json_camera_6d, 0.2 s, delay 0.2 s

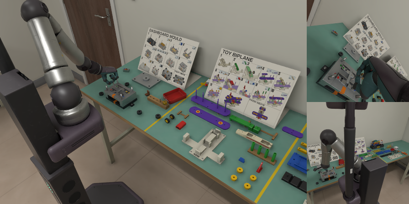R -229 -113 1457, 32 76 57, 65 -61 45, 0, tips 18 36 106, 19 53 108, 7 44 65, -10 41 58, -22 41 53. Base. Camera 941, -8 -77 -63
{"arm": {"position": [-0.229, -0.113, 1.457], "rotation": [-0.688, -0.232, 0.688, 0.654, -0.610, 0.448], "gripper": 0.000, "thumb": [0.018, 0.036, 0.106], "index": [0.019, 0.053, 0.108], "middle": [0.007, 0.044, 0.065], "ring": [-0.010, 0.041, 0.058], "little": [-0.022, 0.041, 0.053]}, "base": [0.000, 0.000, 0.000]}

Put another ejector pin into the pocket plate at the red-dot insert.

{"arm": {"position": [-0.245, -0.105, 1.477], "rotation": [-0.631, -0.175, 0.756, 0.531, -0.808, 0.256], "gripper": 0.000, "thumb": [0.018, 0.040, 0.105], "index": [0.020, 0.050, 0.106], "middle": [0.007, 0.044, 0.065], "ring": [-0.010, 0.041, 0.058], "little": [-0.021, 0.040, 0.053]}, "base": [0.000, 0.000, 0.000]}
